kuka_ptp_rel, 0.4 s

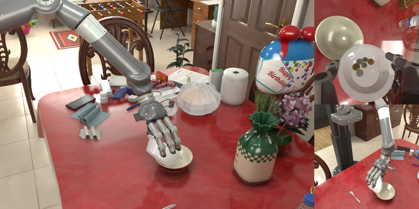R joints -13 70 -32 77 -15 35 87, 730 -229 146, 12 -54 -83, 0 -84 54, 142, tips 0 -85 176, 30 61 178, 0 81 179, -30 62 179. Torso joints 913. Camera 338 -1009 839, 37 78 -51, 91 -42 1

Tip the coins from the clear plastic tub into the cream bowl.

PTP_REL {A1 0.35, A2 5.91, A3 0.24, A4 -12.29, A5 -9.68, A6 15.58, A7 -12.39}
GRIP(127.8)
